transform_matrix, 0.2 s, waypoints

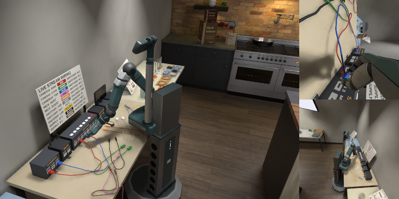R 238 500 932, 65 31 -70, -45 89 -2, 7, tips 16 30 124, 16 60 125, 7 45 63. Base. Camera -1060 1297 2043, 58 -66 -48, -74 -67 3
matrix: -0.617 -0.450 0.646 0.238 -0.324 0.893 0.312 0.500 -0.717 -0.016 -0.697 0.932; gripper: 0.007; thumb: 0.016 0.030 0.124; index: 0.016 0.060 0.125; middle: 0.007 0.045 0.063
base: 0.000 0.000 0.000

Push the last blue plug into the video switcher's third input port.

matrix: -0.615 -0.442 0.653 0.244 -0.315 0.897 0.310 0.502 -0.723 -0.015 -0.691 0.906; gripper: 0.000; thumb: 0.019 0.057 0.114; index: 0.021 0.034 0.114
